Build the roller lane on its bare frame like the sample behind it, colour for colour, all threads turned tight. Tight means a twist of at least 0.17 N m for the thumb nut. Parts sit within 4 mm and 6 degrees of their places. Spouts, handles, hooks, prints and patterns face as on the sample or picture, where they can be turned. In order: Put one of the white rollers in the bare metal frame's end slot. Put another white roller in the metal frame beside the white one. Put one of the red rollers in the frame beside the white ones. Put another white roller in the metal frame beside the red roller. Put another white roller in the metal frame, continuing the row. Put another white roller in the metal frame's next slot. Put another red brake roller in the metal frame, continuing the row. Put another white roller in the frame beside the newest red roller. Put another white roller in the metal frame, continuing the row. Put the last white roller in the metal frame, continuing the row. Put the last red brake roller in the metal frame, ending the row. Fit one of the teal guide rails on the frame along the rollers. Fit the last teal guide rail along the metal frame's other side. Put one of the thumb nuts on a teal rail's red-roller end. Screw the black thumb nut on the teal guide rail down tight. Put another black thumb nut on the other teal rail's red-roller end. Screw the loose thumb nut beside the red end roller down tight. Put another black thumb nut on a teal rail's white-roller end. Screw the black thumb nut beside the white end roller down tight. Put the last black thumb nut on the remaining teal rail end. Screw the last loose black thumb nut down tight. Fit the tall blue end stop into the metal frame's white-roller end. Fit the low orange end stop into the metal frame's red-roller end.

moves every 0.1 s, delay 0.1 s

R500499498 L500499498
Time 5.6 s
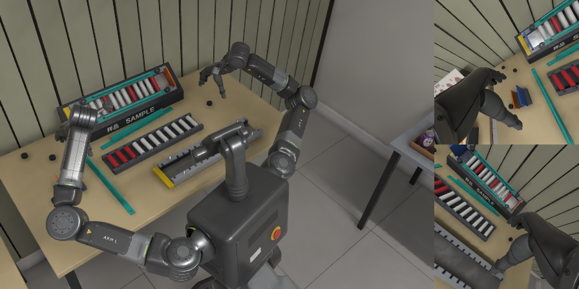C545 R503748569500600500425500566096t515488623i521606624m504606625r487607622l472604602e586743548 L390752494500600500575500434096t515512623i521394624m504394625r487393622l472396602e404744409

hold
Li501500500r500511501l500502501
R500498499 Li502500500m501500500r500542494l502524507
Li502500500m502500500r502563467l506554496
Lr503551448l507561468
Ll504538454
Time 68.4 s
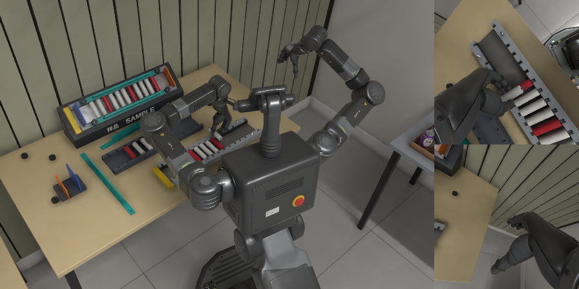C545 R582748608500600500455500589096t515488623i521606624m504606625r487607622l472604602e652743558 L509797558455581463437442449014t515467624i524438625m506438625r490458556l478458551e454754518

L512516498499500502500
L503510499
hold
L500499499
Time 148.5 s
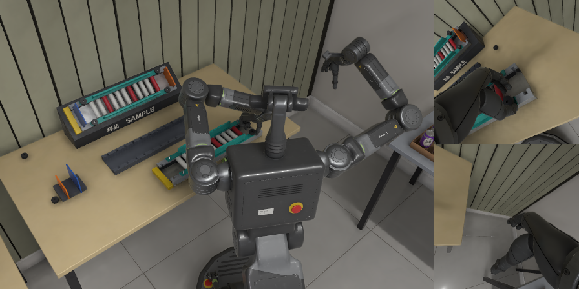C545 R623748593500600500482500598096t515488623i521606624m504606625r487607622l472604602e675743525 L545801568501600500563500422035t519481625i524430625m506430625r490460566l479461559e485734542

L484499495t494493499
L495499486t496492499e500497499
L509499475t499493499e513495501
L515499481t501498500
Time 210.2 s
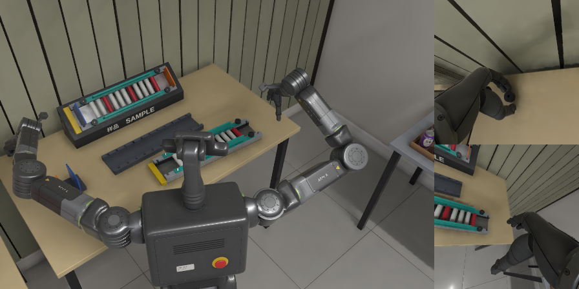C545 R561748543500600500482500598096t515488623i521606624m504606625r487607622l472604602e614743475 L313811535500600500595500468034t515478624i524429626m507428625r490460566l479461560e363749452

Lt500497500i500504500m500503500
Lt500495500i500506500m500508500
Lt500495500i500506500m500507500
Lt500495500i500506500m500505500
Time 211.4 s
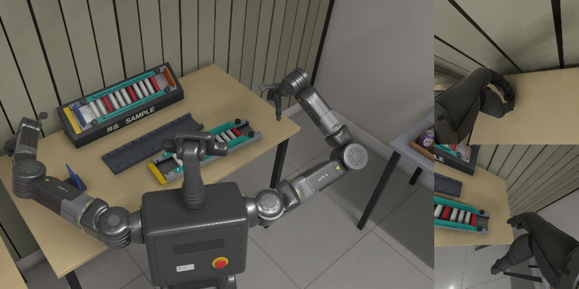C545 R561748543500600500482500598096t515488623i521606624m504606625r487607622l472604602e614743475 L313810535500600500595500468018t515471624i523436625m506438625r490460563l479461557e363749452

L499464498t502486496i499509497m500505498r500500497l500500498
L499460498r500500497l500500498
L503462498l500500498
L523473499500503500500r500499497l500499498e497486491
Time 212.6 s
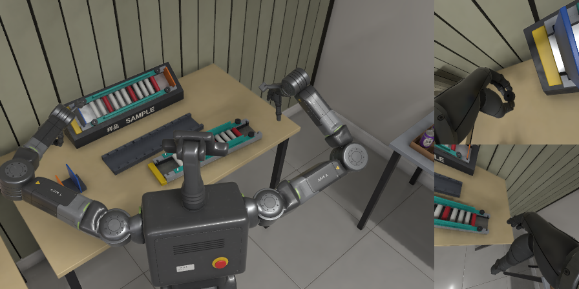C545 R561748543500600500482500598096t515488623i521606624m504606625r487607622l472604602e614743475 L354791534500600501587501451018t515470624i524436625m506439624r490457556l478458551e360738443

L561498499499508500500t502482494i498512496m500506498
L562498499500508499500t503480493i498513496m500508497
L562499498500508499500t502483495i498511497m500507498e510491516
L562499498500508499500t502485496i498510497m500506498e514489521
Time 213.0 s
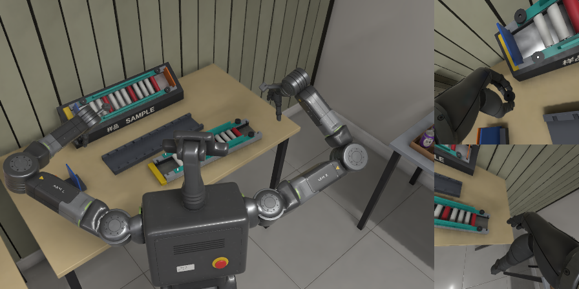C545 R561748543500600500482500598096t515488623i521606624m504606625r487607622l472604602e614743475 L379790534500600500581500441018t515470624i524436626m506438625r490457556l478458551e362736447

L562498499500508500500t502486496m500505498e517488524
L562498499500508499500e518491525
L562498499499509499500e521491527
L560498499500508500500t502485496m500506498e522492527
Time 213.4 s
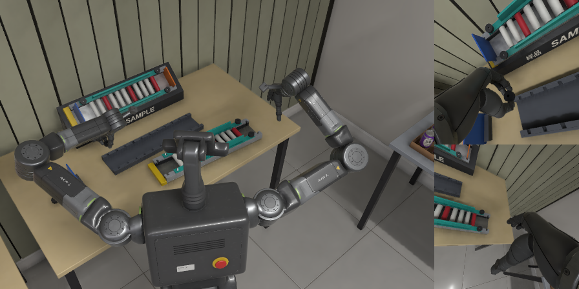C545 R561748543500600500482500598096t515488623i521606624m504606625r487607622l472604602e614743475 L403790533500600501574500433019t515471624i524436626m506438625r490457556l478458551e368732456

L561498499500508500500t502486496e526492529
L562499498500508500500e530492530
L561499498500508499500e533492529
L561498499500508499500
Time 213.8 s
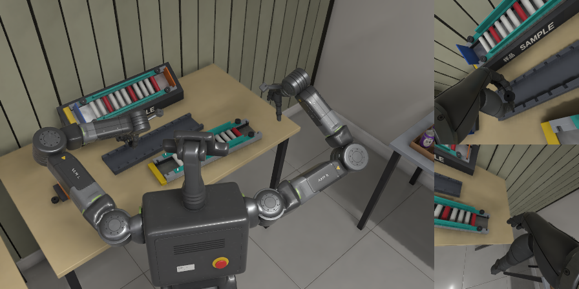C545 R561748543500600500482500598096t515488623i521606624m504606625r487607622l472604602e614743475 L427790533500600500566500425019t515471624i524436626m506438625r490457556l478458551e379728467

L559499499500508500500t502484495
L555503498500508500500t502485496
L549508498500507499500e534501522
L531513499500504499500
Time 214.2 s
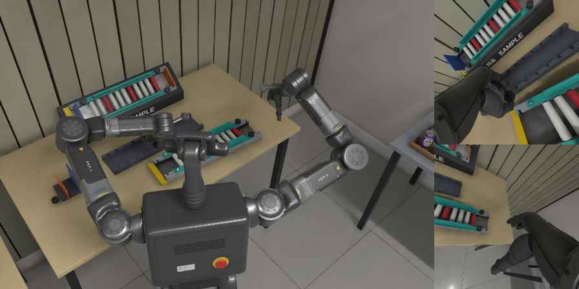C545 R561748543500600500482500598096t515488623i521606624m504606625r487607622l472604602e614743475 L451791533500600500558500418019t515471624i524436626m506438625r490457556l478458551e393727478

L515516499
L504511499
hold
L499499499
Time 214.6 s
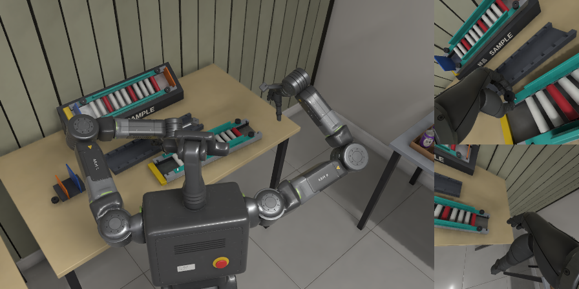C545 R561748543500600500482500598096t515488623i521606624m504606625r487607622l472604602e614743475 L457796533500600500556500417019t515471624i524436626m506438625r490457556l478458551e399729483

hold
hold
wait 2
L498499499
hold
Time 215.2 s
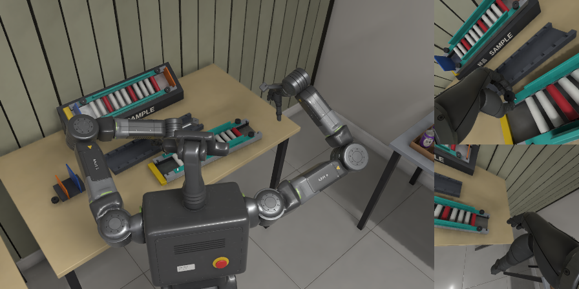C545 R561748543500600500482500598096t515488623i521606624m504606625r487607622l472604602e614743475 L457796533500600500556500417019t515471624i524436626m506438625r490457556l478458551e399729483

L498499499
hold
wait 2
L500502499
L500505498
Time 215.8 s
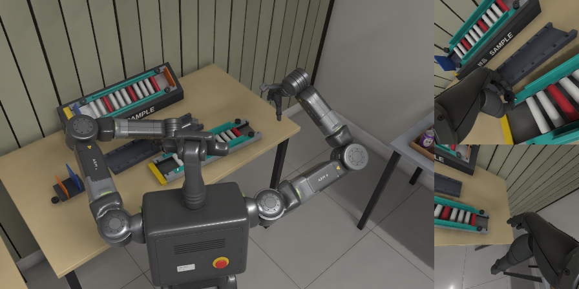C545 R561748543500600500482500598096t515488623i521606624m504606625r487607622l472604602e614743475 L457796533500600500556500417019t515471624i524436626m506438625r490457556l478458551e399729482

L500507498
L500507498
L500507499
L500506499t502489497i499507498m500504498
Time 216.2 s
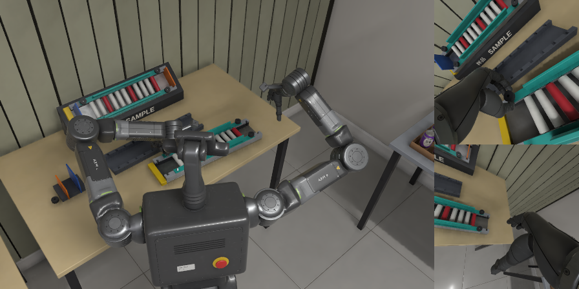C545 R561748543500600500482500598096t515488623i521606624m504606625r487607622l472604602e614743475 L457799533500600500556500417019t515471624i524436626m506438625r490457556l478458551e399730483

L500504499t501496499i500503499m500501499
Lt500501500i500499500m500499500
Lt500501500i500499500m500499500
Lt500502500i500498500m500498500
Lt500502500i500498500m500498500
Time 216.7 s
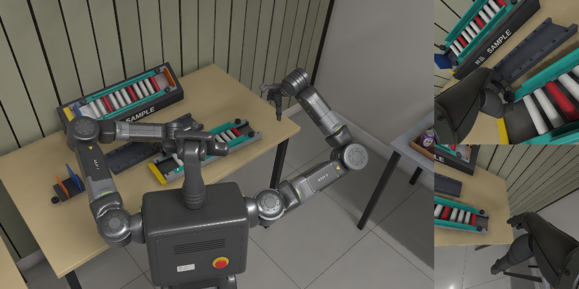C545 R561748543500600500482500598096t515488623i521606624m504606625r487607622l472604602e614743475 L457800533500600500556500417022t514473624i524435626m506436625r490457556l478458551e399731484

Lt501505500i500494500m500493500r500501501l500501501
Lm500493500r500501502l500500503
Lt500503500i500497500m500495500r500502506l501502505
Lm500499500r500501504l500501503
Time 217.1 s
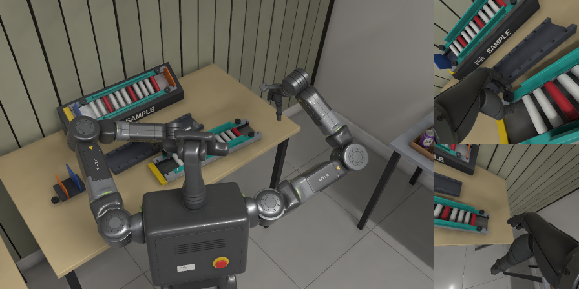C545 R561748543500600500482500598096t515488623i521606624m504606625r487607622l472604602e614743475 L457801533500600500556500417033t515477624i524429626m506429625r490458557l478459553e400731484

L499499500t500499500m500501500r500501506l501502505
L504499503r500501505
L508500508500501500500l501501503
L504500513l500500502
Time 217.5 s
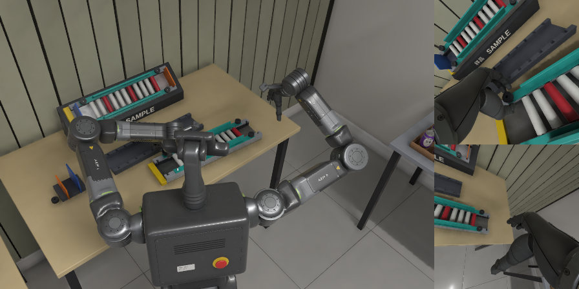C545 R561748543500600500482500598096t515488623i521606624m504606625r487607622l472604602e614743475 L458801534500600500556500417032t515477624i524429626m506430625r490460565l479461558e400731484

L495500515l500500501
L491499506
L492499494e495495496
L490499488e491495494
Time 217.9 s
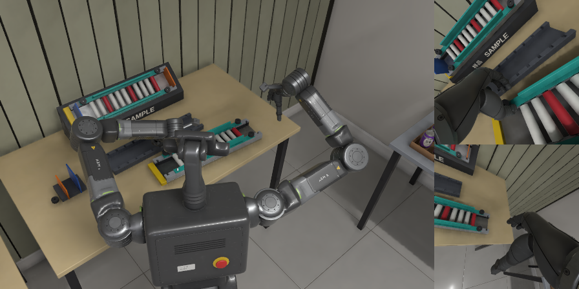C545 R561748543500600500482500598096t515488623i521606624m504606625r487607622l472604602e614743475 L458801538500600500555499416035t517479625i524429626m506430625r490460566l479461560e401733485

L486499488t496497500
L483499493t495496499
L483499496t495494499
L494499486t496492499
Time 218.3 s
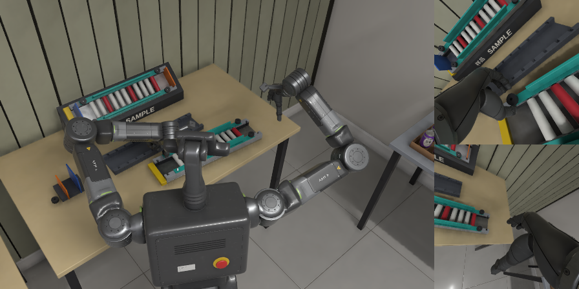C545 R561748543500600500482500598096t515488623i521606624m504606625r487607622l472604602e614743475 L453801534500600500555500416037t515481625i524429626m506430625r490460566l479461560e397731482

L506499474t499492499
L513499480t501498500
L513498497t502502500
L515499510e518499509
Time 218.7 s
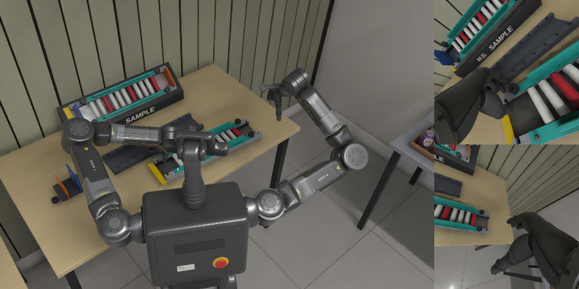C545 R561748543500600500482500598096t515488623i521606624m504606625r487607622l472604602e614743475 L455801528500600500555500417031t514474624i524427626m506430625r490460566l479461560e396731482

L519499513i500504499e521498510
L520499509i500505499
L516499507
L499499513m500505499
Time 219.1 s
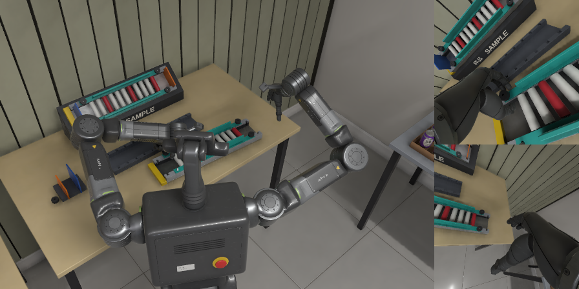C545 R561749543500600500482500598096t515488623i521606624m504606625r487607622l472604602e614743475 L461801533500600500555500417034t515476624i524430625m506426626r490460566l479461560e403731485

L482499519i500499500
L479499511i500499500
L487499497m500499500
L490499488m500499500
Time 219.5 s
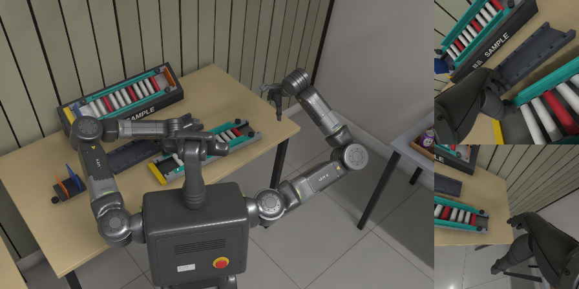C545 R561748543500600500482500598096t515488623i521606624m504606625r487607622l472604602e614743475 L457801538501600500555499416034t518479624i524430625m506430625r490460566l479461560e401732484

L487500488t496497500
L483500493t495496500
L484500496t495494499
L494499486t496492499e497494496
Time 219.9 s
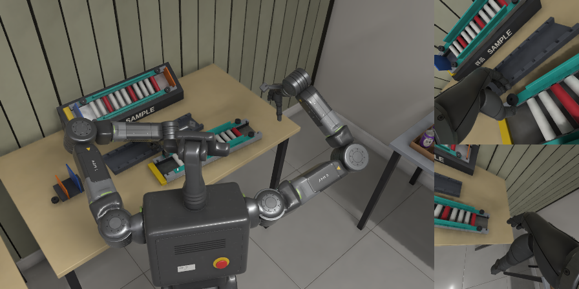C545 R561748543500600500482500598096t515488623i521606624m504606625r487607622l472604602e614743475 L453801534500600500555500416037t515482625i524429625m506429625r490460566l479461560e397732483

L506499474t499492499
L513498481t501498500
L513499497t502501500
L514499510500500500500t502503500
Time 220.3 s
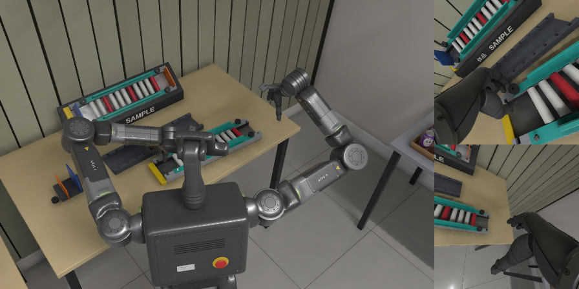C545 R561748543500600500482500598096t515488623i521606624m504606625r487607622l472604602e614743475 L455801529500600500555500417031t513474624i524427625m506429625r490460566l479461560e396730482

L519499512i500504500
L520499509i500505500
L516499507
L499499513i500501500m500505499
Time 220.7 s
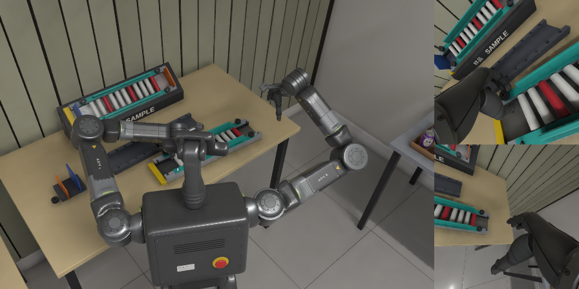C545 R561748543500600500482500598096t515488623i521606624m504606625r487607622l472604602e614743475 L461801533500600500555500417034t515477624i524430626m506425626r490460566l479461560e403731485

L483499519i500499500m500506499
L479499512m500503500
L487500497m500500501e492496495
L490499488m500499500e491495494
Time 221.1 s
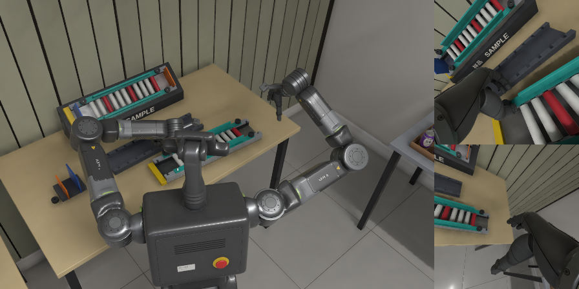C545 R561748543500600500482500598096t515488623i521606624m504606625r487607622l472604602e614743475 L457801538500600500555500416034t519479624i524430626m506431625r490460566l479461560e401732485

L486499488t496497500
L483500493t495496500
L484500496t495494500
L494499486t496492499
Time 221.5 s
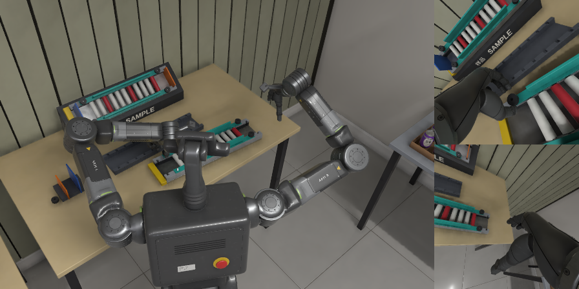C545 R561748543500600500482500598096t515488623i521606624m504606625r487607622l472604602e614743475 L453801534500600500555500416037t515482625i524430626m506430625r490460566l479461560e397731482

L506499475t498492499
L513499480t501498499
L513498497t502501500
L515499510t502503500e518499509
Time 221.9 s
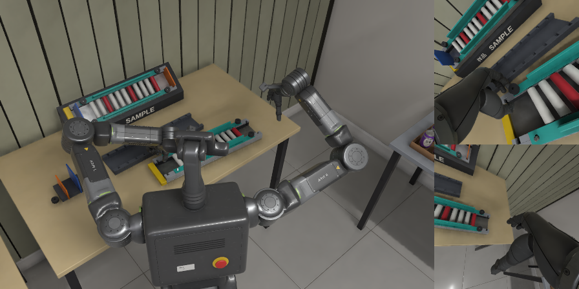C545 R561748543500600500482500598096t515488623i521606624m504606625r487607622l472604602e614743475 L455801528500600500555500417030t513474624i523428626m506430625r490460566l479461560e396731482

L519499513
L520499509i500505499
L516499507
L500499513i500501499
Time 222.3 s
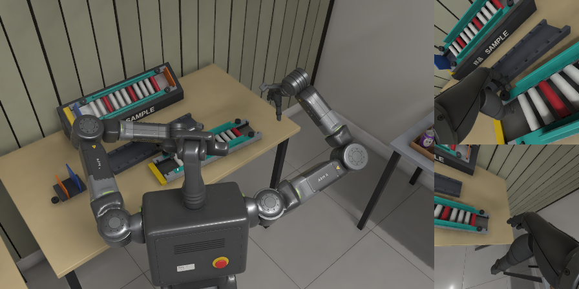C545 R561748544500600500482500598096t515488623i521606624m504606625r487607622l472604602e614743475 L461801533500600500555500417034t515477624i524430625m506425626r490460566l479461560e402731485

L483499520i500499500m500505499
L480499517
Lm500501500
Lm500499500
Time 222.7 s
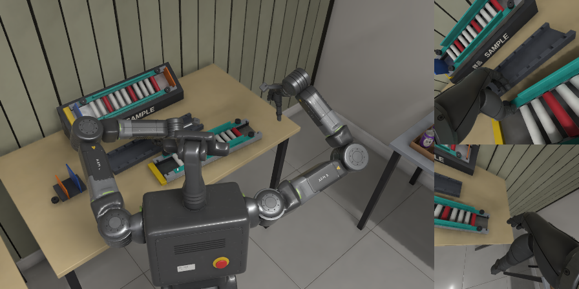C545 R561748543500600500482500598096t515488623i521606624m504606625r487607622l472604602e614743475 L458801539500600500555500416035t517481625i524430625m506430625r490460566l479461560e401733485

Lt498495500m500499500
hold
L497500497t498494499
L496500491t497494499
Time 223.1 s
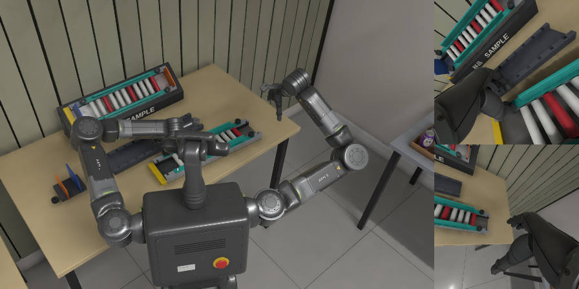C545 R561748543500600500482500598096t515488623i521606624m504606625r487607622l472604602e614743475 L458801539500600500555500416035t516480625i524430625m506429625r490460566l479461560e401733485

L493500487t497493499
L488499486e491496494
L483499491t494495499e490495493
L481499497t494493499
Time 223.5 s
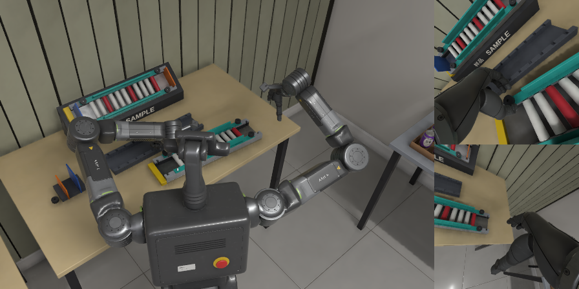C545 R561748543500600500482500598096t515488623i521606624m504606625r487607622l472604602e614743475 L455801535500600500555500417036t516481625i524430625m506429625r490460566l479461560e398731483

L488500493t495491498
L501499478t498491498
L511499475t501497499
L513498488t503503501
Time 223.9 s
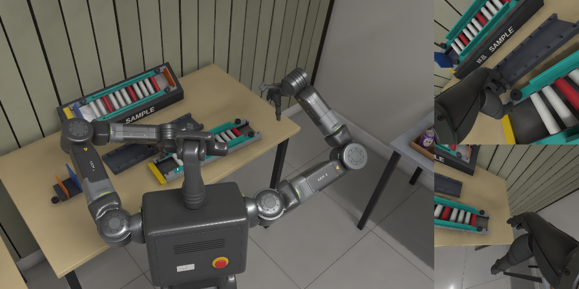C545 R561748544500600500482500598096t515488623i521606624m504606625r487607622l472604602e614743476 L453801530500600500555500417027t512472623i524430625m506429625r490460566l479461560e395731481

L513498505t503505501
L517499512t502504501
L521499511i501505499
L520499507i500506499
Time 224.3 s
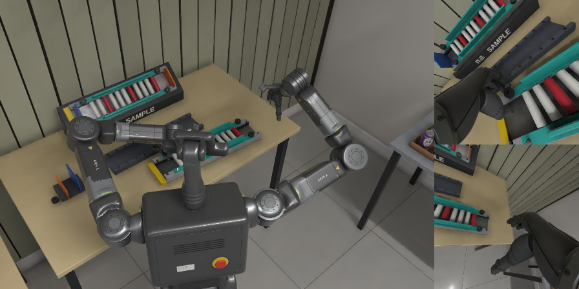C545 R561748543500600500482500598096t515488623i521606624m504606625r487607622l472604602e614743475 L458801532500600500555500417033t515476624i524427626m506428625r490460566l479461560e399731484

L509499509i500502500e512500505
L490500517m501506499e498500499
L480499517i500499500m500506499
L483500504i500499500m500501500
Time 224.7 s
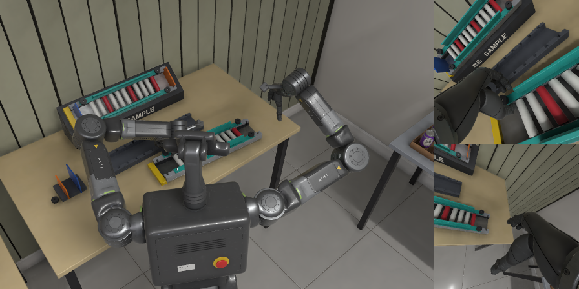C545 R561748543500600500482500598096t515488623i521606624m504606625r487607622l472604602e614743475 L459801538500600500555500417031t515477624i524430625m506430625r490460566l479461560e402732485

L490499492
L488499488
L485499491
L482499496t496496499
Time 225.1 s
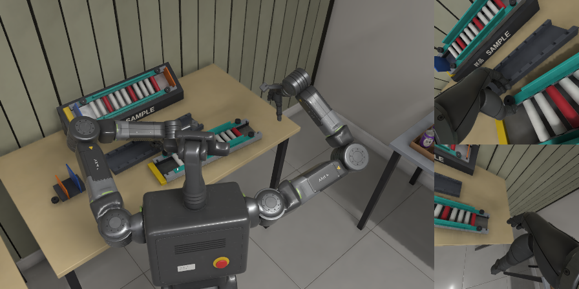C545 R561748543500600500482500598096t515488623i521606624m504606625r487607622l472604602e614743475 L456801535500600500555500416036t518481625i524430625m506430625r490460566l479461560e399732484

L489499492t496493499
L501499478t497492499
L511499475t499495499
L513499489t501500500e510495504
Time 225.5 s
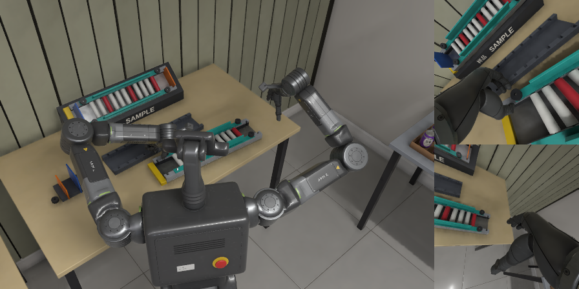C545 R561748543500600500482500598096t515488623i521606624m504606625r487607622l472604602e614743475 L454801529500600500555500417030t513474624i524430625m506430625r490460566l479461560e395731481

L513499505t502502500e515497507
L517499512i500503500
L520499511i500505499
L519499507i500506499
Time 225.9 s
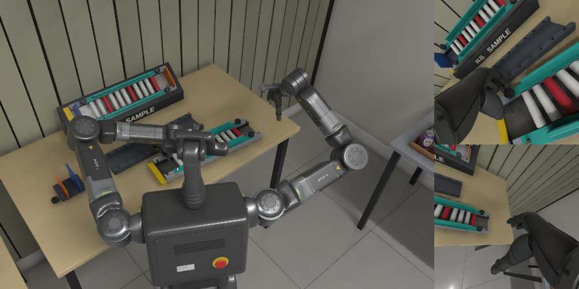C545 R561748543500600500482500598096t515488623i521606624m504606625r487607622l472604602e614743475 L459801532500600500556500417033t515476624i524429625m506427626r490460566l479461560e402731485

L516499506500500499500i500502500
L509499510500498499500m501505499
L499500510500494500500i500499500m501507498
L488499505501488500500i500499500
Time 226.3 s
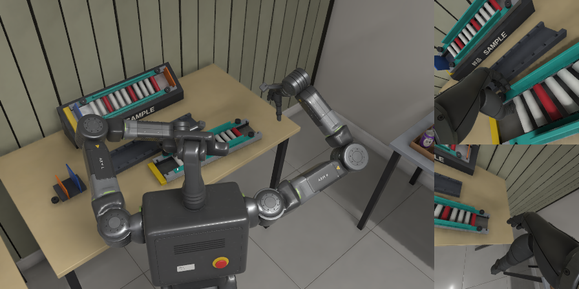C545 R561748543500600500482500598096t515488623i521606624m504606625r487607622l472604602e614743475 L463801535500600500557500418031t515476624i524431625m506429625r490460566l479461560e406732486

L484500496501484500500m500501500
L483500490500481500500m500499500
L489501489500481500500e505500502
L495500493500481500500m500499500e511499504
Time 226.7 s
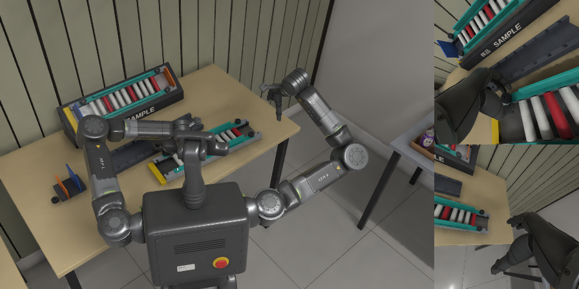C545 R561748543500600500482500598096t515488623i521606624m504606625r487607622l472604602e614743475 L458801534500600500574500432031t515476624i524430625m506430625r490460566l479461560e406733487

L499499497500481500500
L500499499500480500500
L499499499500480500500
L499499499500481500500
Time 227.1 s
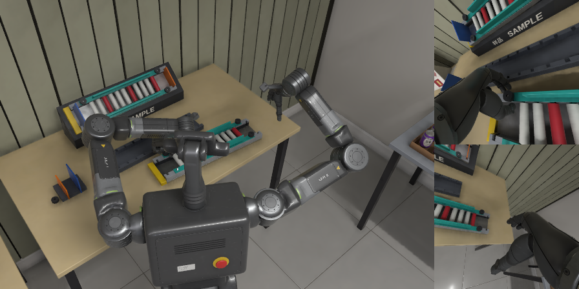C545 R561748543500600500482500598096t515488623i521606624m504606625r487607622l472604602e614743475 L457801533500600500589500454031t515476624i524430625m506430625r490460566l479461560e410733489

L499499499500481500500
L500499499500481500500e514502504
L500499499500485500500e514498503
L500499499500492500500
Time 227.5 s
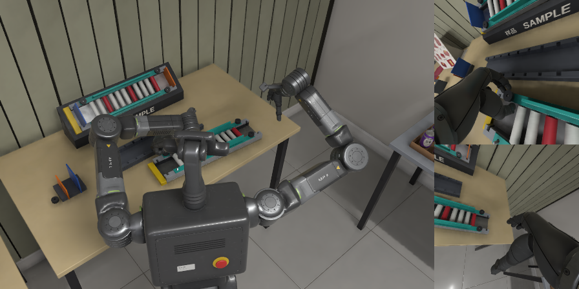C545 R561748543500600500482500598096t515488623i521606624m504606625r487607622l472604602e614743475 L457801533500600500598500481031t515476624i524430625m506430625r490460566l479461560e416734491

L499499499
hold
L499499499500500500500
Lt500499500i500502500m500501500
Lt500495500i500503500m500502500
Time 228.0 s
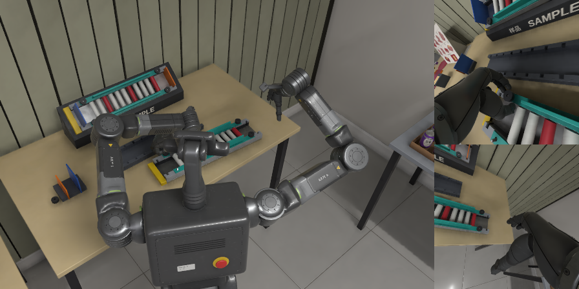C545 R561748543500600500482500598096t515488623i521606624m504606625r487607622l472604602e614743475 L457801533500600500599500483031t515476624i524430625m506430625r490460566l479461560e417734491

Lt500499500i500501500m500501500
Lt500494499i500503499m500503499l500500499
Lt501486496i499508498m500507498r500500497l500500498
Lt500498501i500504501m500504501r500500501l501500500
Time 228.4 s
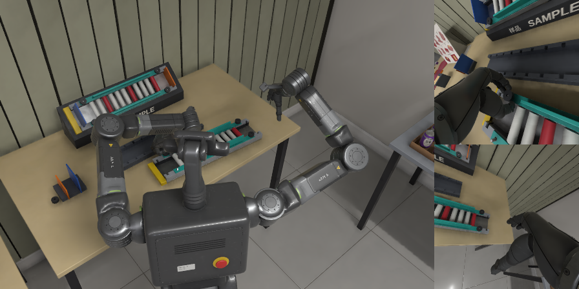C545 R561748543500600500482500598096t515488623i521606624m504606625r487607622l472604602e614743475 L457801533500600500599500483024t515472623i524433625m506432624r490460565l478461559e417734491

Lt500503501i500498501m500498501r500500501
Lt501487496i499506498m499505498r500499500l501500500
Lt504470488i498514495m499512494r500500497l500500498
L499499499t505462482i498520493m499518492
